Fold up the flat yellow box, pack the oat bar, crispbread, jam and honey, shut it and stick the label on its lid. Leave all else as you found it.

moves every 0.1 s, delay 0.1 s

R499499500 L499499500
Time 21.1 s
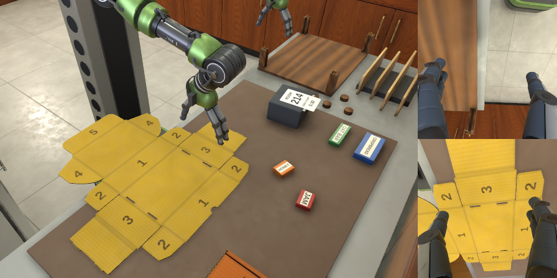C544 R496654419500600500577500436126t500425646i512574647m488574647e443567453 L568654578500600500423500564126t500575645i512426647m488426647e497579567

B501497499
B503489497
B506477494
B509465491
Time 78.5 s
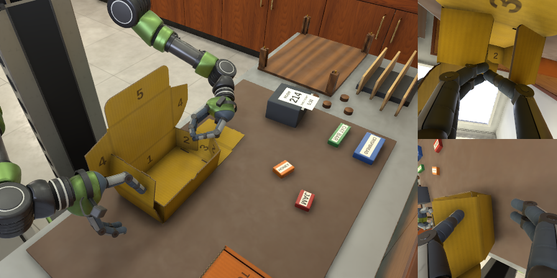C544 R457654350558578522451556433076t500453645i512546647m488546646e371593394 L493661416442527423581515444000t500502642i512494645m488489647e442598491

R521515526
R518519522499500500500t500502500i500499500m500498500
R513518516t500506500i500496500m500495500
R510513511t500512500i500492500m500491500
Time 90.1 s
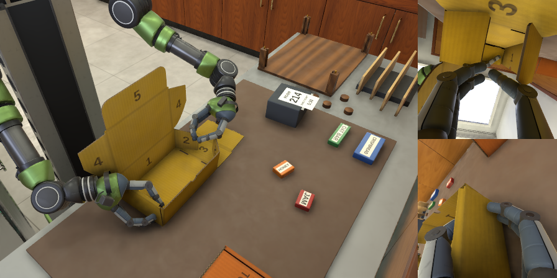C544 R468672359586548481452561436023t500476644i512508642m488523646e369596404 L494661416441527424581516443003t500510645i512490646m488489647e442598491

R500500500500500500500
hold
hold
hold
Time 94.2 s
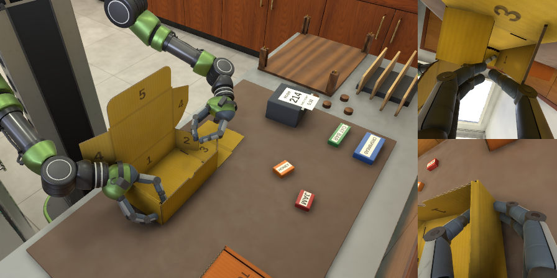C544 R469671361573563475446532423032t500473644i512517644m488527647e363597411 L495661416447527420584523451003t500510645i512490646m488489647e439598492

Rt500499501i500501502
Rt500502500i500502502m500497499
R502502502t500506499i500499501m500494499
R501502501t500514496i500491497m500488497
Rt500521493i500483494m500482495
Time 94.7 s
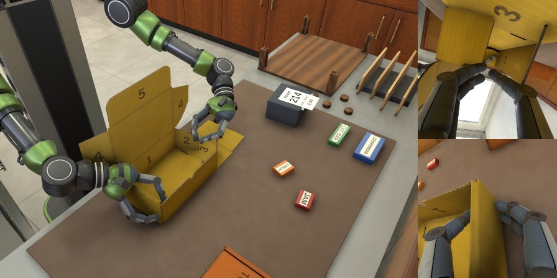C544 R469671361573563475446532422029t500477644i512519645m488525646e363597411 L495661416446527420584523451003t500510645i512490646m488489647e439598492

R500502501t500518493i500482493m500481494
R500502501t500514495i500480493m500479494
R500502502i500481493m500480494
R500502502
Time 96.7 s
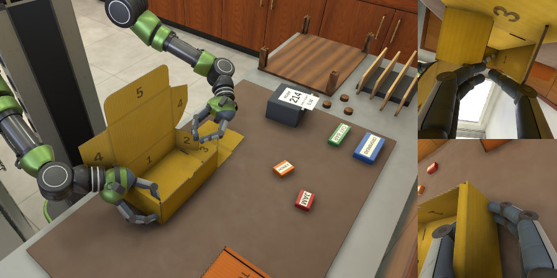C544 R468672360575561475445537425009t500486643i512508644m488516645e363597410 L495661416446527420584523451004t500510645i512489646m488489647e439598492

hold
hold
R499498499500499497500
hold
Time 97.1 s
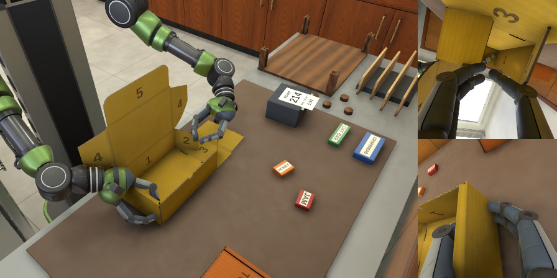C544 R467672359575561475445537425009t500486643i512508644m488516645e363597410 L495661416446527420584524451004t500511645i512489646m488489647e439598492

hold
Ri500483491m500483493
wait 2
R499498500502499495500
R499498500505499492500
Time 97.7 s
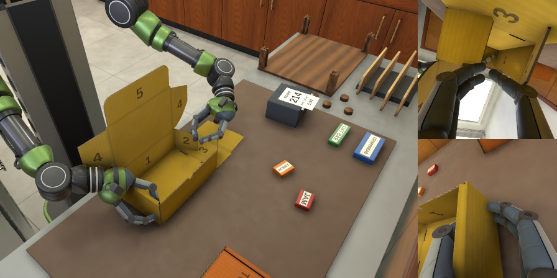C544 R467672359575561474445537426009t500486643i512508644m488516645e363597410 L495661416446527420584524451004t500511645i512489646m488489647e439598492

R499498499508500490500
R499498499510500488500
R498498499510500486500
R498497500510499486500
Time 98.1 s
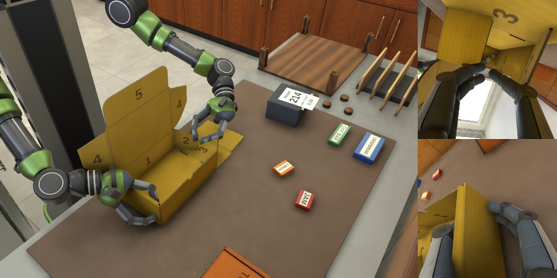C544 R467672359579556478446548430011t500486643i512508644m488519646e365597408 L495661416446527420584524451005t500511645i512488646m488489647e439598492

R498497500511499485500t500514494m500478492
R498497500511499485500
R499499500510499486500
R499504500m500474490
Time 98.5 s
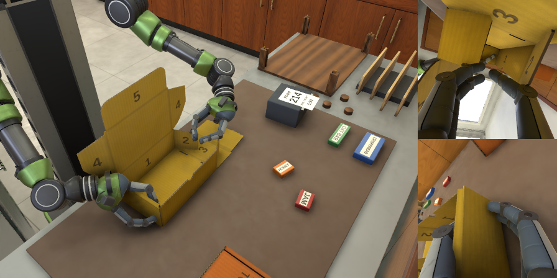C544 R467672359585550481451560437014t500485644i512508644m488523647e368596404 L495661416446527420584524451005t500511645i512488646m488489647e439598492

R499507500
Rm500476492
Rt500520490i500488495
R499506502
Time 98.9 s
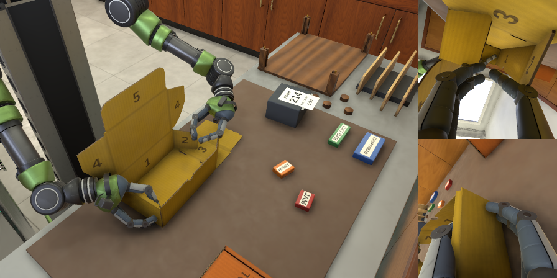C544 R467673358582553480447560441011t500483643i512503642m488519647e369595404 L494661417446526420584524451006t500511645i512488646m488489647e440598492

R501502497500500500500 L501501497
hold
hold
hold
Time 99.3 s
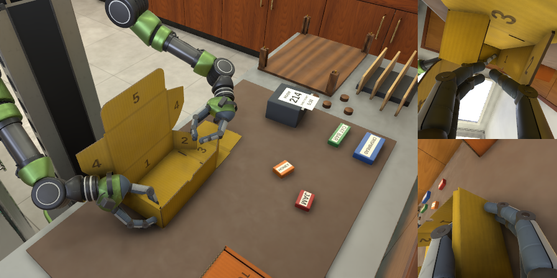C544 R467673357581554479445558440010t500484643i512504642m488519647e367596406 L494661416446527420584524451006t500511645i512488646m488489647e439598492

hold
hold
L499500500500500500500
hold
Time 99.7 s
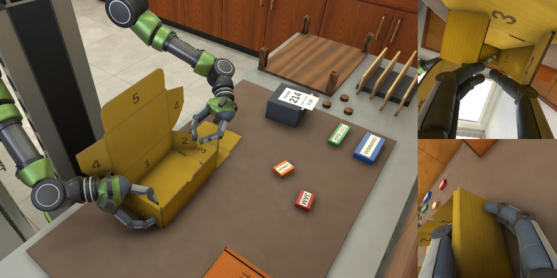C544 R467673357582554479446559440010t500484643i512504642m488519647e368596405 L494662416446527420584524451006t500512645i512488646m488489647e440598492

hold
hold
hold
hold
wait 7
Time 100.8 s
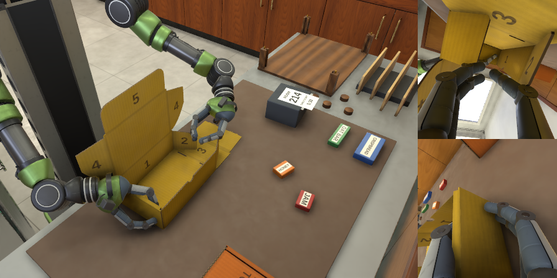C544 R467673357582554479446559440010t500484643i512504642m488519647e368596405 L494662416446527420584524451006t500512646i512488646m488489647e439598492

hold
hold
hold
hold
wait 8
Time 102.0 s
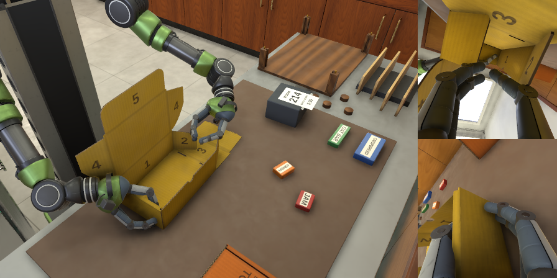C544 R467673357582554479446559440010t500484643i512504642m488519647e368596405 L494662416446527420584524451006t500512646i512488646m488489647e439598492

hold
hold
hold
hold
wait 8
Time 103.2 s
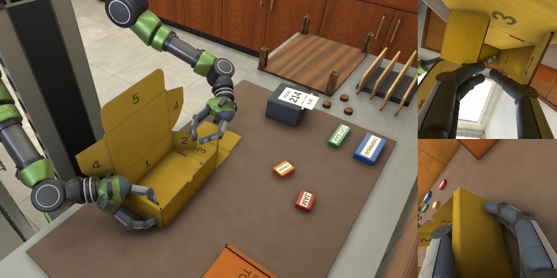C544 R467673357582554479446559440010t500484643i512504642m488519647e368596405 L494662416446527420584524451006t500512646i512488646m488489647e439598492

hold
hold
hold
hold
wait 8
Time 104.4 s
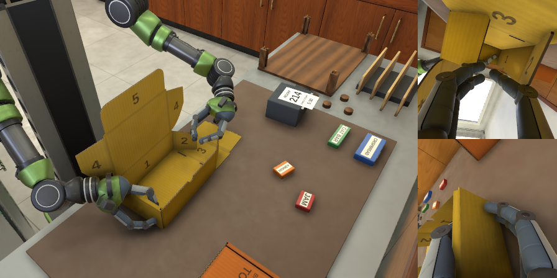C544 R467673357582554479446559440010t500484643i512504642m488519647e368596405 L494662416446527420584524451006t500512646i512488646m488489647e439598492

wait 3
R498502502501499497500
R499500502500497494500
R499499502499496492500
R499498501498496491500
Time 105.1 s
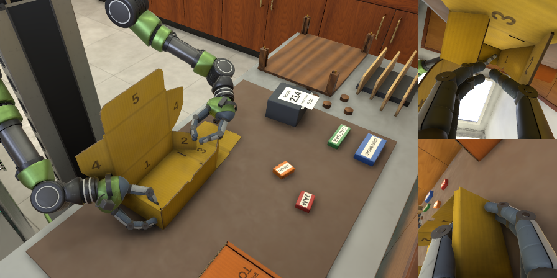C544 R468673357583551480448560439011t500485643i512505643m488520647e369596403 L494661416446527420584524451006t500512645i512488646m488489647e439598492

R499497501498496490500
R498497501498496490500t500518492m500477491
R498499501499496491500 L499501499t500501500m500499500
R498501502
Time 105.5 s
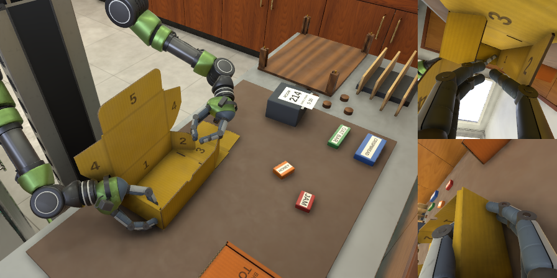C544 R468672356586547481453561436011t500486643i512507644m488522647e371595401 L494661416446527420584524451006t500512645i512488646m488489647e439598492

R498503503t500516492i500487494 Lt500502500
R498504503
hold
Rt500517492i500489495m500477492
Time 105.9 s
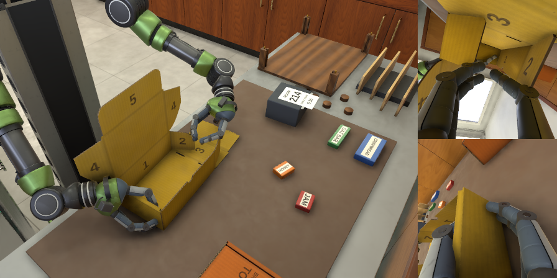C544 R468672356586547481453561437011t500486643i512506644m488522647e372594399 L494661416446527420584523451007t500513645i512488646m488488647e440598492

R498503504499497493500
Li500500501
hold
hold
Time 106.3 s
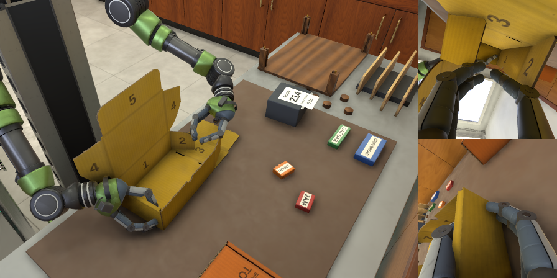C544 R468672356586547481452561437011t500486643i512506643m488521647e372594399 L494661416446527420584523451008t500513645i512488647m488488647e440598492

hold
hold
R501502498500500500500 L501501498
L501501497
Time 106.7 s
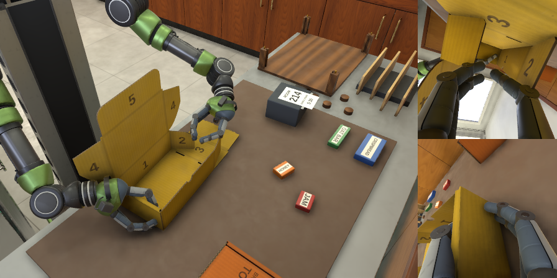C544 R467673356583551480449559438010t500483643i512503643m488518647e371595401 L494661416446526420584524451008t500513645i512488647m488488647e440598492

R502500498 Li500501499
hold
hold
Lt500499500i500499500
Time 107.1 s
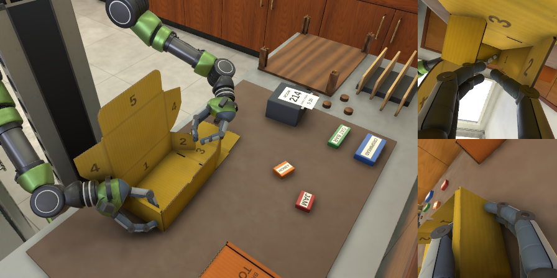C544 R468673355583551480448559438010t500484643i512504643m488519647e370595402 L495661416446527420584524451007t500513645i512489646m488488647e440598492

hold
hold
R498502501500499495500
hold
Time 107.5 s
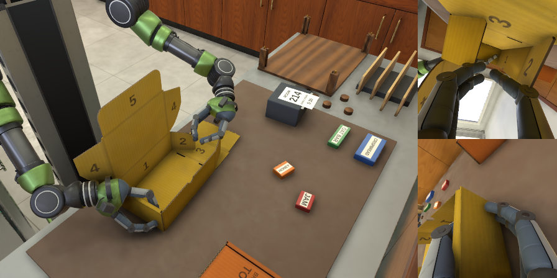C544 R468673355584551480449559438010t500485643i512504643m488519647e370595401 L495661416446527420584524451006t500512645i512489646m488488647e440598492

hold
Li500499501
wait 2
R498502501499499495500 Lt500501501
R498502501498499494500i500490495m500479491 Li500499500
Lt500501500
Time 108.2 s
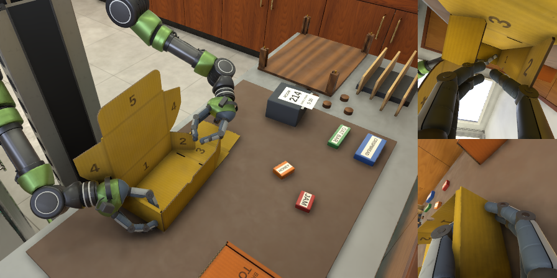C544 R468673355584550479449559437010t500485643i512504643m488519647e371595401 L495661416446526420584524451007t500513646i512489647m488488647e440598492

R498502501499499494500 Li500498500
hold
hold
hold
R498503502498499493500 Li500498501
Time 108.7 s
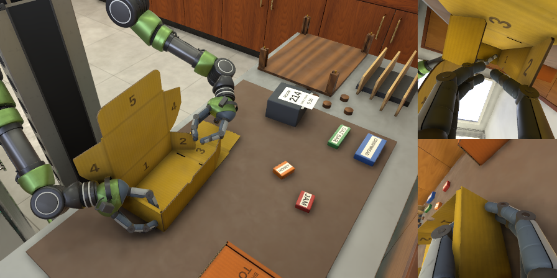C544 R468673355584549479450559437010t500485643i512505643m488519647e371595400 L495661416446526420584524451007t500513646i512489646m488488647e440598492

R498503502497499492500 Lt500499500
Ri500491496m500480492
R498503502498498493500
hold
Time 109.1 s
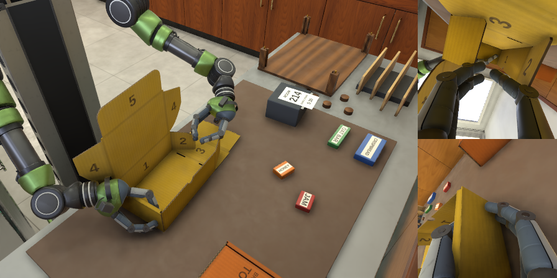C544 R468673355585548478450559437010t500485643i512505643m488519647e372594400 L495661416446526420584524451006t500512645i512489646m488488647e440598492

Lt500501500
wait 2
R498502502 L498500499
Re507501491 Le495505501
Re500510498 Le493510502
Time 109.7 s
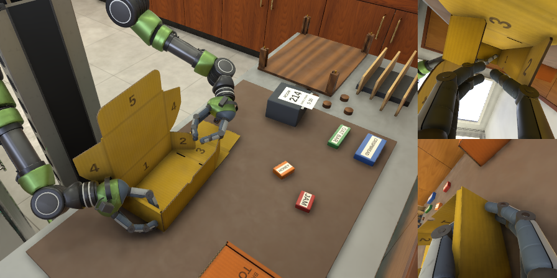C544 R468673355585548478450559437010t500485643i512505643m488519647e371595400 L495661416446526420584524451007t500513645i512489646m488488647e440598492

Re495518504 Le490516503
Re494521506 Le489519503
R498503502e495521505 L499500499e490519503
Re497517502 L499500499e492516503
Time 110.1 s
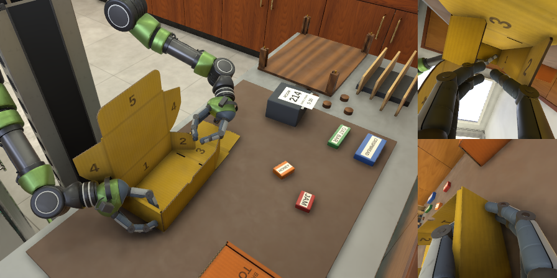C544 R468672355585548478450559437010t500485643i512505643m488520647e367602405 L495661416446527420584524451007t500513645i512489647m488488647e437604493

Le495511502
hold
hold
Li500498501
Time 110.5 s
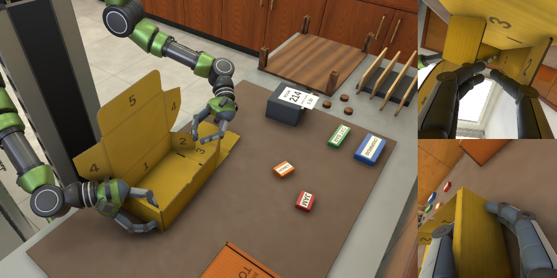C544 R468672355585548478450560437010t500485643i512505643m488520647e365605407 L495661416446527420584524451007t500513645i512488647m488488647e435607493

hold
Li500498501
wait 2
R498504502
R498505502498499493500
R498505502498499492500 Li500499500
R498506502497498492500
R498506502497498492500
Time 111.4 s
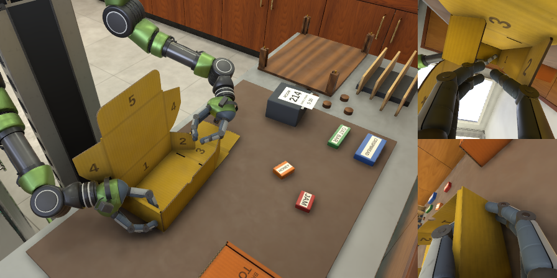C544 R468672355585547478451560437010t500485643i512505643m488520647e365605407 L495661416446527420584524451007t500513645i512488647m488488647e435606493

R498507502497498492500
R498507502497498491500
R498508502
R498508502496498491500
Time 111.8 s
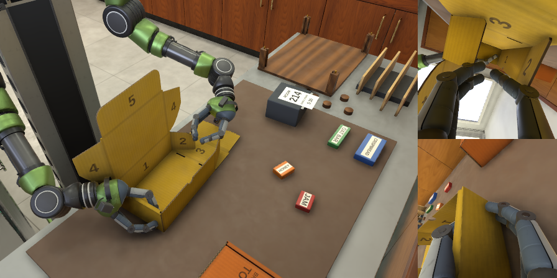C544 R468672355586547478451560437010t500486643i512505644m488520647e366605406 L495661416446526420584524451007t500513645i512488647m488488647e436606493

R497509503496498491500 L499501499
R498510503496498490500
hold
R500501498500500500500 L500500498
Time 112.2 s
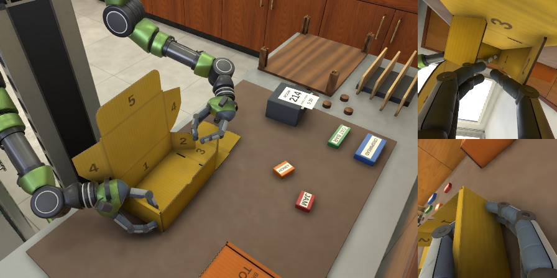C544 R468673354585546475450557435009t500485643i512504643m488518646e365605407 L495661417446526420584524451007t500513645i512489646m488488647e436606493

R501500498501500496500t500520491 L500501497i500497501
R501502497i500492496m500482493
hold
hold
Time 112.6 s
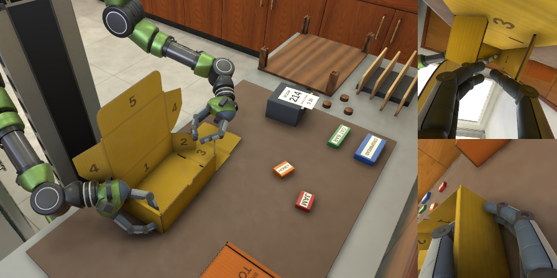C544 R468673353583550475447555436009t500484644i512503643m488517646e364605408 L495661416446527420584524451007t500512645i512488647m488488647e436606493

hold
Li500499500
hold
hold
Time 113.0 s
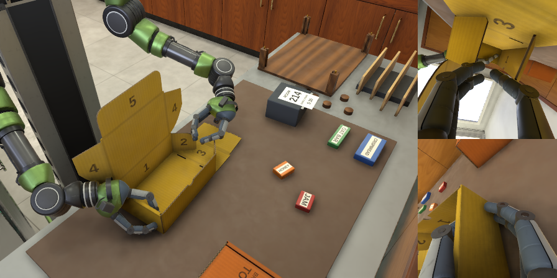C544 R468673353583550475447555435009t500484643i512504643m488517646e364605408 L495661416446526420584524451007t500513645i512488647m488488647e436606493

R499501500497497501500 L501490500500505500500
R500501500494494505500 L503481501499511499500
R500501500492492509500 L507478503498515499500
R501501500491492512500 L508484506498516498500i500501500
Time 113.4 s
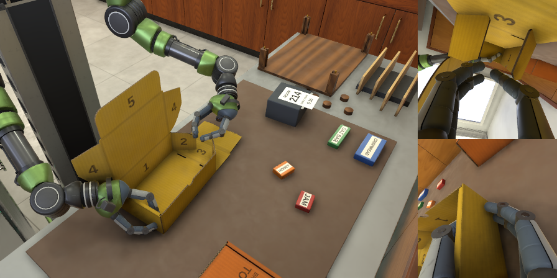C544 R468673353581553477448549430008t500485643i512504643m488515645e365605407 L495657416439526426579523443008t500513645i512487647m488488647e439606492

R500501500491492513500 L510491507497517498500
R500500501491493513500i500490495m500486494 L510494507497517498500
R498500505494497510500 L510495507497517498500
R495499510496502506500i500488495 L509495507497516498500
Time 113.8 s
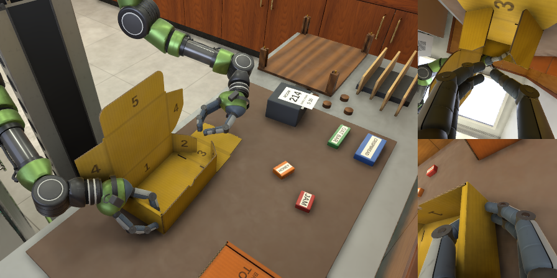C544 R468673353575562477448535422006t500485643i512505643m488511645e364605408 L499654419426525438567520429007t500513645i512488647m488488647e451605489

R493499514499505503500 L506497505498512499500
R492498517500507501500 L503498503
R492497516500507500500
R492496516500507500500t500517493i500488495m500491497
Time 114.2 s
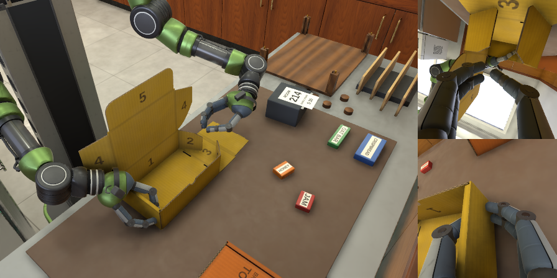C544 R466672358572564472442533426006t500485643i512505643m488511644e359606414 L500653420420525445559518422007t500513645i512488647m488488647e457604487

R494497511500505500500t500512495i500491496m500495498
hold
Rm500494498
hold
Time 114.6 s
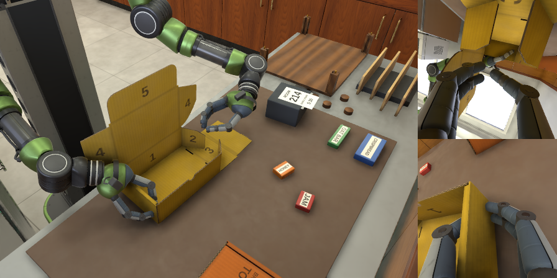C544 R465672361570564468438533428006t500485643i512505643m488512645e356606418 L500653420420525445559518422007t500513645i512488647m488488647e458604487

hold
hold
L501500503500498496500t500503500i500497500m500497500
L503502505501496493500t500504500i500496500m500496500
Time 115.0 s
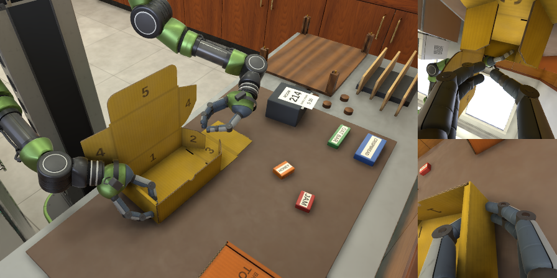C544 R465672361570564468438533428006t500485643i512505643m488512645e356606418 L501654420420526445560517422008t500513645i512488647m488488647e457604487

L505503507501495491500t500505500i500495500m500495500
L505503507501494491500
L505502507500494491500t500505500i500495500m500495500
L505503507500494491500
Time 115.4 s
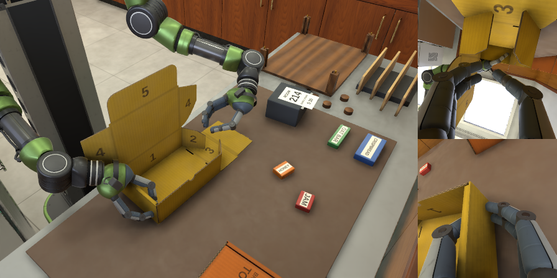C544 R465672361570564468438533428006t500485643i512505643m488512645e356606418 L503655422427534440566512426018t500519645i512483647m488483647e453605489

R499499500 L505503507501495491500t500505500i500494500m500494500
L505503507501495491500i500496500m500496500
L505503506501495491500t500505500i500494500m500494500
L505504506501495491500i500496500m500496500
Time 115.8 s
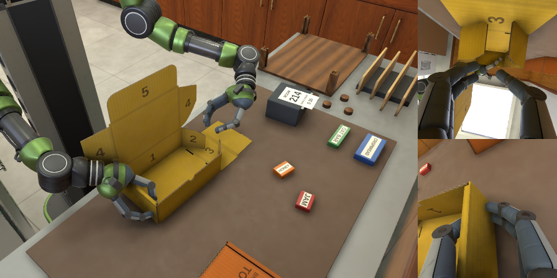C544 R465672360570564468438533428006t500485643i512505643m488512645e356606418 L505656424435542437571505430029t500524645i512477647m488477647e448605490

L503505505502496492500t500506500i500494500m500494500
L502506504502497493500t500503500i500497500m500497500
L501507502503498494500t500506500i500494500m500494500
Rt500512495i500490495 L500509501503499495500t500503500i500496500m500496500
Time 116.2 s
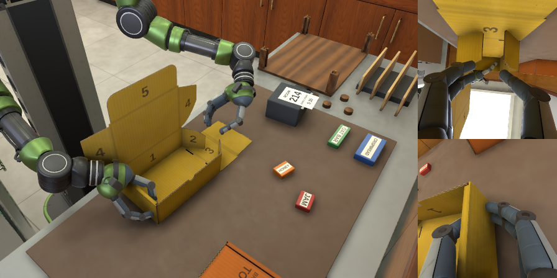C544 R465672360570564468438533428006t500485643i512505643m488512645e356606418 L506658426441549435574501433040t500529646i512472647m488472647e445606491

L499510500504499495500t500506500i500494500m500494500
L498511500504500496500t500503500i500497500m500497500
L498510500504500496500t500506500i500494500m500494500
L498510499504500496500t500503500i500497500m500497500
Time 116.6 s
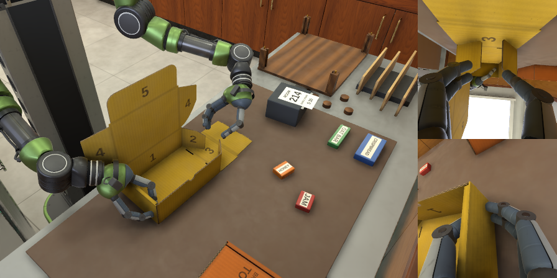C544 R465672360570564468438533428006t500485644i512505643m488512645e356606418 L506662425444554437575500434050t500534646i512467647m488467647e444606491

L497509498504500496500t500506500i500494500m500494500
L496508497503500497500t500503500i500497500m500496500
L494505496502500498500t500506500i500494500m500494500
L493503494502500498500t500504500i500496500m500496500
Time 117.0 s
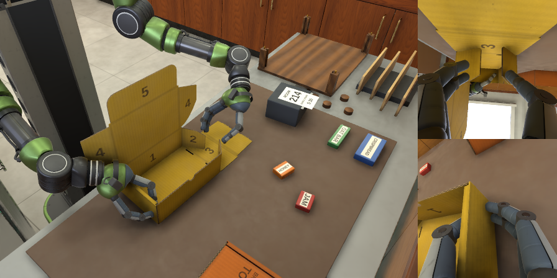C544 R465672360570564468438533428006t500485644i512505643m488512645e356606418 L505665425446558439575500433060t500539646i512462647m488462647e443606491

L492502493t500507500i500493500m500494500
L492501492502500499500t500503500i500496500m500496500
L492501491t500506500i500494500m500494500
L491500491501500499500t500504500
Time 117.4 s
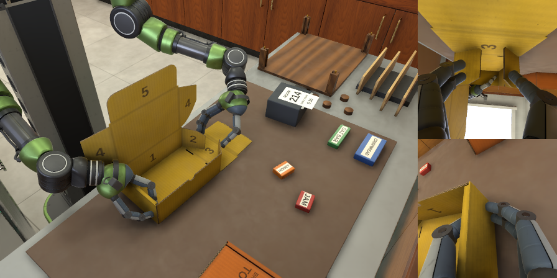C544 R465672360570564468438533428006t500485644i512505643m488512645e356606418 L503666422447560441575500433072t500545646i512456647m488456647e441606491

L490500490501500498500t500506500i500494500m500494500
L489500490
L488500488501500499500t500506500i500494500m500494500
Ri500489494m500495498 L488500488501500499500
